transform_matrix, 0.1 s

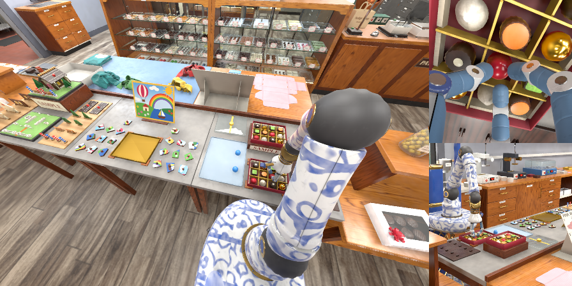R 390 -52 35, 0 0 -100, 99 -17 0, 18, tips 0 -17 146, 15 8 146, -15 9 147. Base. Camera 12 168 714, 59 14 -80, 23 -97 0
matrix: 0.168 0.986 0.002 0.390 0.986 -0.168 0.001 -0.052 0.001 0.001 -1.000 0.035; gripper: 0.018; thumb: 0.000 -0.017 0.146; index: 0.015 0.008 0.146; middle: -0.015 0.009 0.147
base: 0.000 0.000 0.000

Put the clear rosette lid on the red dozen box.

matrix: 0.167 0.986 0.001 0.390 0.986 -0.167 0.000 -0.052 0.000 0.001 -1.000 0.048; gripper: 0.019; index: 0.015 0.008 0.147
base: 0.000 0.000 0.001
